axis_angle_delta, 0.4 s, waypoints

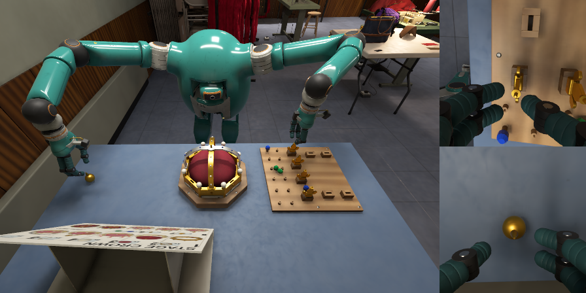R 587 -402 884, 0 -1 -100, 99 13 0, 40, tips 0 -29 146, 12 28 147, -12 28 146. L 381 378 903, -11 -1 -99, 99 10 -11, 15, tips 0 16 145, 12 -16 146, -12 -16 146. Base. Camera 988 157 1421, -71 -10 -70, -12 99 -2

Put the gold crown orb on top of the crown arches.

right position: 0.0 -0.1 -6.1; rotation: 0.14 -0.23 -0.96 0.1; gripper: 4.0; thumb: 0.0 0.0 0.0; index: 0.0 0.0 0.0; middle: 0.0 0.0 0.0
left position: 0.0 0.0 0.0; gripper: 1.6; thumb: 0.0 0.0 0.0; index: 0.0 0.0 0.0; middle: 0.0 -0.1 0.0
